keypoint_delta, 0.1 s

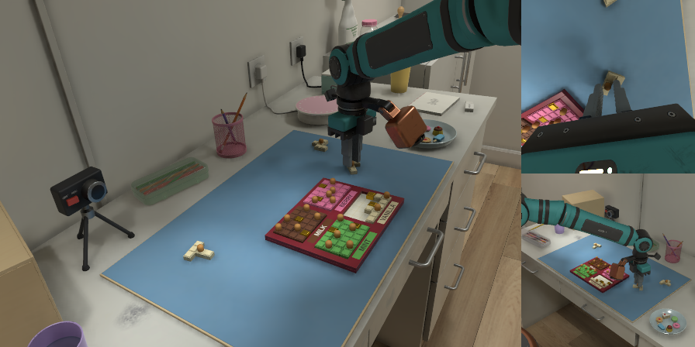R 170 492 889, 0 100 0, 77 0 63, 20. Camera 527, -4 50 87, 100 9 0

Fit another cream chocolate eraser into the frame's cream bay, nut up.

R500504499
